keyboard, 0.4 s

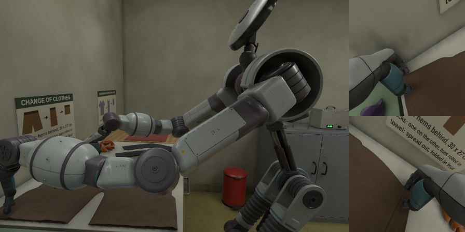R -451 430 1013, 1 100 -1, -100 1 6, 39, tips 21 28 153, 30 88 155, 6 88 154. L -590 430 601, 0 100 0, 100 0 -6, 41, tips 21 -27 153, 30 -88 155, 6 -88 154. Base. Camera 1291, 0 16 99, 100 -2 0

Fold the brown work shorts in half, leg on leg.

R> l1 z3 L> f1 l1 x3 thumb 0 -1 0
